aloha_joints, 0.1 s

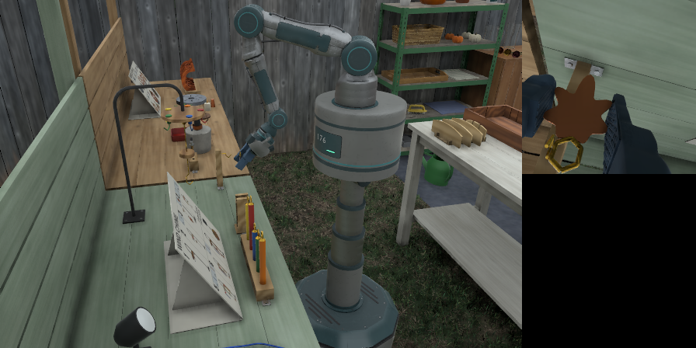R joints 44 68 133 -16 -59 -8, 386 -261 909, 59 -24 -77, 39 92 1, 50. Torso joints 426. Base. Camera 1191 1117 1676, -49 -75 -45, -83 56 -2
[0.762, 1.189, 2.321, -0.276, -1.038, -0.140, 0.56, 0.426, 0.000, 0.000, 0.000]

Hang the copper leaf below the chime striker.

[0.596, 1.209, 2.280, -0.149, -1.032, -0.072, 0.49, 0.426, 0.000, 0.000, 0.000]
